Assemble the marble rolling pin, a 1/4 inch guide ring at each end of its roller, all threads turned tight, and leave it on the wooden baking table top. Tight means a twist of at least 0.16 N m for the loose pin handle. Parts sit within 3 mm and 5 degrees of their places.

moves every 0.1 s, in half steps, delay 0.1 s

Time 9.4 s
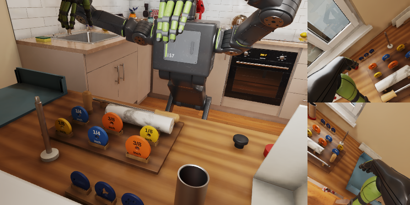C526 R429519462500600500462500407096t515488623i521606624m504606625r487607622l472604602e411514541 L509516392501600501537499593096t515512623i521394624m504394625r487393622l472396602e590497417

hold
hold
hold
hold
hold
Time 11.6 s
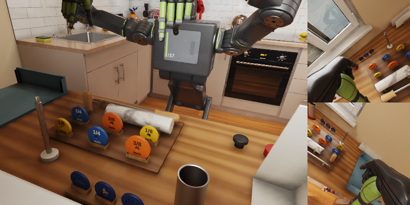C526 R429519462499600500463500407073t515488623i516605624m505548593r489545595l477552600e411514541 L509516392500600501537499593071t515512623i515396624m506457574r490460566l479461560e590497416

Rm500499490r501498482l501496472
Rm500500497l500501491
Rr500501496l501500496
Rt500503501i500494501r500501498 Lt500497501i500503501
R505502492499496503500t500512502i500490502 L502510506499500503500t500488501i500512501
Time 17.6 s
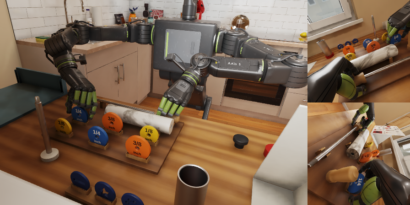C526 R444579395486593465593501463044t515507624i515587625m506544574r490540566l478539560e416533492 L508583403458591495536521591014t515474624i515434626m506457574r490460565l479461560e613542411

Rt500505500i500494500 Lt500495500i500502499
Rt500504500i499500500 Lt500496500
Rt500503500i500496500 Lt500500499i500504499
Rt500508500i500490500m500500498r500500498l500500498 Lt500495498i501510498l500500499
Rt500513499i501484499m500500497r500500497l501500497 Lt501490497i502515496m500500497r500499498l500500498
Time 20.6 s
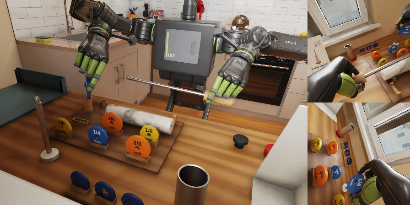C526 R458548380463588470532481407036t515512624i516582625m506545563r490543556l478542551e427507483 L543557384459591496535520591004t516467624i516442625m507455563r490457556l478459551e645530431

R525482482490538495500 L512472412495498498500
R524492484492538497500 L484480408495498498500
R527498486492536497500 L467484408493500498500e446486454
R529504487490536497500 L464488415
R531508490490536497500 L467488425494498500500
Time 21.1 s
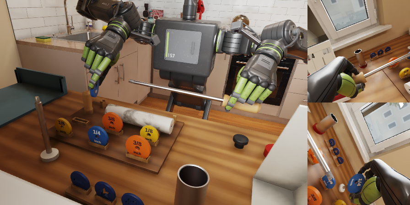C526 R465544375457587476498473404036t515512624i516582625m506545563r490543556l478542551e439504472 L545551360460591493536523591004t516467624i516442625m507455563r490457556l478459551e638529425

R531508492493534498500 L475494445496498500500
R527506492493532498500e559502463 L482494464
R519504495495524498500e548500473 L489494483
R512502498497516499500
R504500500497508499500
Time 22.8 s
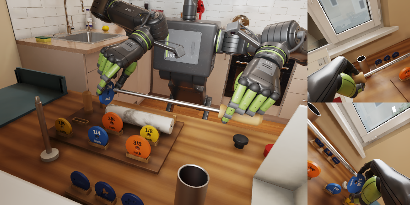C526 R473547371452587484466465413036t515512624i516582625m506545563r490543556l478542551e454504461 L539550345461591490535525590004t516467624i516442625m507455563r490457556l478459551e628528418

R512480493
R511482494
R506488498
R504494500
R506498500
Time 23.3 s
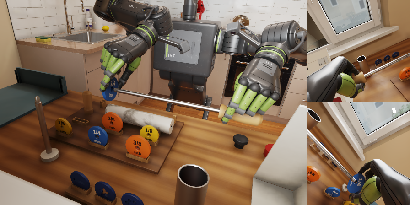C526 R476543370453587484467466412036t515512624i516582625m506545563r490543556l478542551e457503460 L539550345461591490535525590004t516467624i516442625m507455563r490457556l478459551e628528418

R511498500
R511498500
R510498498
hold
hold
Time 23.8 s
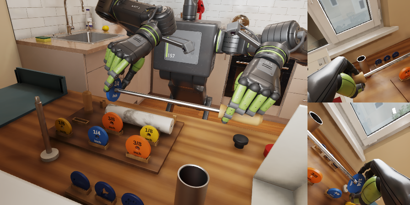C526 R478543369453587484467466412036t515512624i516582625m506545563r490543556l478542551e460504459 L539550345461591490535525590004t516467624i516442625m507455563r490457556l478459551e628528418

Lt501486495i502511496
hold
R501498504
R509498501500498500500
R518498497 Lt501487496
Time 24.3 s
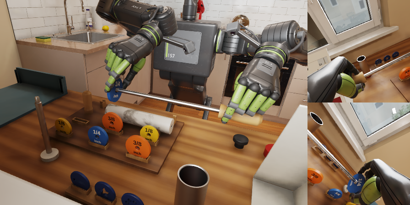C526 R479544368453587484467466412036t515512624i516582625m506545563r490543556l478542551e460504459 L539550345461591490535525590003t516467623i516442625m507455563r490457556l478459551e628528418

R521498494
R518498495t501512499i500489499
R510498498t500504500i500496500
Rt500499500i500501500
Rt500497500i501503500
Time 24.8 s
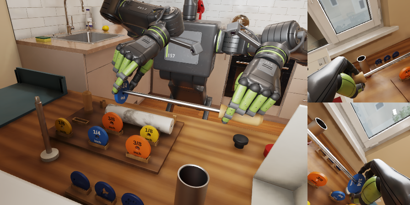C526 R483544367453587484468466412037t515511624i515583625m506545563r490543556l478542551e464505457 L539550345461591490535525590003t515467623i516442625m507455563r490457556l478459551e628528418

Rt500495500i500505500
Rt500488500i500512500m500499505r500498503l501498502
Rt500490500i500509500m500498507r500497504l500499503
Rt500494500m500498507r500500505l500498505
Rm500500506r500499503
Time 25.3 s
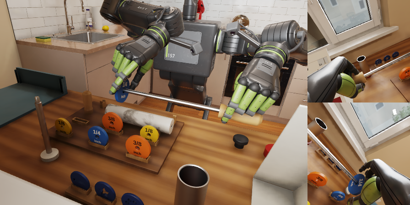C526 R483544367453587484468466412054t515500624i515594625m506543568r490541559l478541554e464505457 L539550345461591490535525590003t515467623i516442625m507455563r490456556l478459551e628527418

Rm500501504r500500502l500500502
Rm500501503r500500502l501500502
Rr500500502
Rr500500502
R500494506m500500501r500500502l500500502
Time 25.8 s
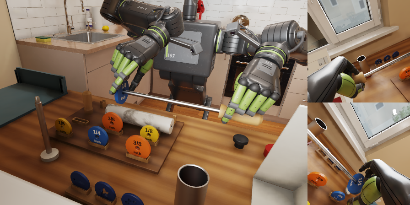C526 R483544367453587484468466412055t515499625i516595625m506543574r490541563l479539558e464505457 L539550345461592490535525590003t515467623i516442625m507455563r490457555l478459551e628528418

R502482512500498500500r500500502
R505468519t500494500i499505500
R508456533499500498500t500489498i500511498r500499501e495470515 Li501510497
R513452546502500493500t500491498e489466521
R520460565504498483500i500505499e473470525
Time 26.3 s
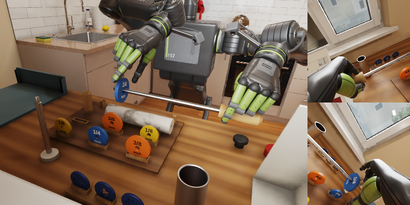C526 R485537372454587483468466412067t515491624i515603624m506543575r490540566l478539560e463501459 L539550345461591490535525590003t515467623i516442625m507455563r490456556l478459551e628527418

R525480578507498474500e459482528
R520498580509498469500e451494527
R512520570511496466500e445512523
R502544551510496464500e440530516 L499496503
R493564533510498464500e442546511
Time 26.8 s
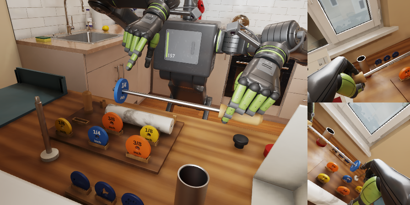C526 R491537390478597488464481409071t515488623i515606624m506543575r490540566l478539560e451497467 L539550346461591490535525590003t515466623i516442625m507455563r490456556l478459551e627528418

R486566520511498468500e445550512
R487560516509496473500
R490542512505498479500
R493528511503500486500
R497512508502500493500
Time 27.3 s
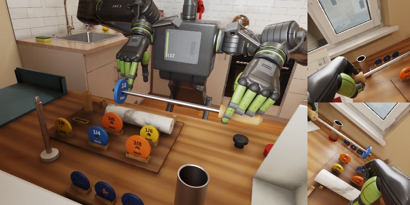C526 R489552394503600495463497407071t515488623i515606624m506543575r490540566l478539560e438508470 L539550345461591490535525590003t515466623i516442625m507455563r490456556l478459551e628528418

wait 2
R499498503
hold
Ri502500500m500500506
Ri505500500m499504524
Ri507501500m499528544
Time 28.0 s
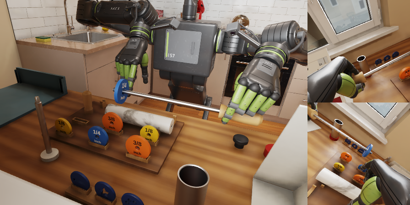C526 R489554394505600496463498407071t515488623i516605624m506543576r490540566l478539560e436510471 L539550345461591490535525590003t515466623i516442625m507455563r490456556l478459551e628528418

Ri506503499m500552540
Rm501551522
Rm501534505
Ri501504499m501516500
hold
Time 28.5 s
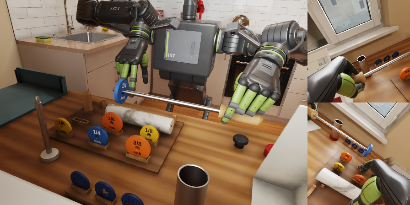C526 R489554394505600496463498407096t515488623i523602626m506599626r490540566l478539560e436510471 L539550345461591490535525590003t515466623i516442625m507455563r490456556l478459551e628528418

hold
hold
hold
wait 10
R499512503t500508502i500495501m500495500
R500526504501500497500t500518502i500487501m500488500
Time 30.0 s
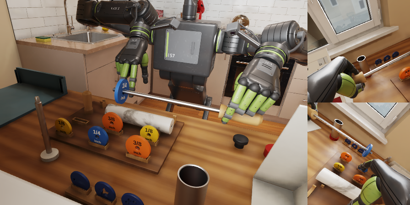C526 R489554394505600496463498407096t515488623i524605625m506606625r490540566l478539560e436510471 L539550345461591490535525590003t515466623i516442625m507455563r490456556l478459551e628528418

R500534504m500488500
R500534504t500511500i500493499m500488500
R500534506t500503499i500494499m500495500
R500534506502500499500t500501499i500497499m500495500
R500534504i500497500m500496500e500512496
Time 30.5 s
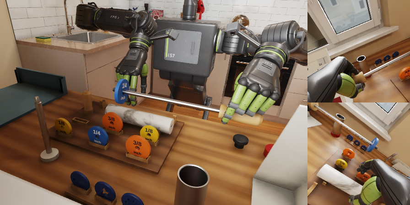C526 R489562395506600496463499407068t515507624i523589626m506590625r490540566l478539560e435515470 L539550345461591490535525590003t515466623i516442625m507455563r490456556l478459551e628528418

R499534503t500505500i500500501m500497500
R499532503t500500501i500499500
R498532501
R496532500t500498500
R495532498
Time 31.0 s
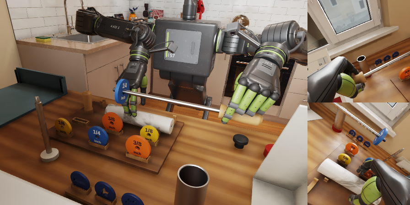C526 R489572395506600497463500407064t515508625i523586625m506587625r490540566l478539560e435519469 L539550345461591490535525590003t515466623i516442625m507455563r490456556l478459551e628527418

R497530497
R499526498
R497512499499500498500
R498502501
hold
